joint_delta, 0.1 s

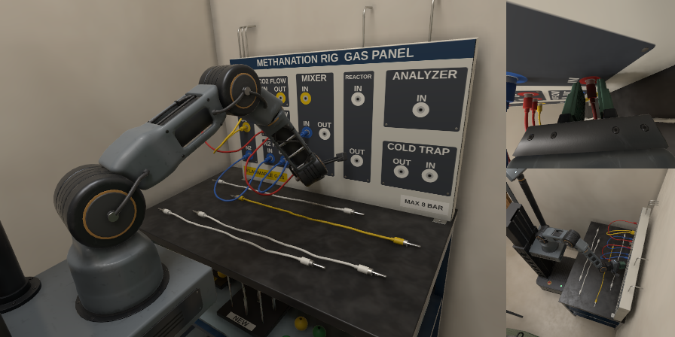R joints 14 58 85 122 49 97, 721 -35 115, 84 46 -29, -2 -50 -87, 22. Torso joints 512. Base. Camera -156 -483 485, 74 57 -35, 58 -81 -10

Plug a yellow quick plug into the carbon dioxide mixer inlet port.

R523459551490484498500 B500500500
